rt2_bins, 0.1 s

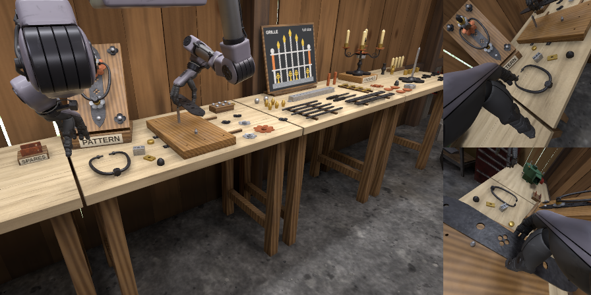R 367 -243 973, -8 -2 -100, 11 99 -3, 52, tips 15 13 124, 23 80 126, 5 80 126, -14 81 122, -33 73 109. L 160 220 973, 0 0 -100, -88 48 0, 96, tips 15 12 123, 26 -105 124, 5 -106 125, -16 -106 122, -40 -102 103. Base. Camera -742 254 1323, 77 -47 -43, -53 -85 -3

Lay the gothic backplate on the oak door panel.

0 127 130 125 128 128 135 157 128 128 128 128 128 128 128 128 128 128 128 128 128 128 128 128 128 128 128 128 128 0 128 128 128 128 128 128 128 128 128 128 128 128 128 128 128 128 128 128
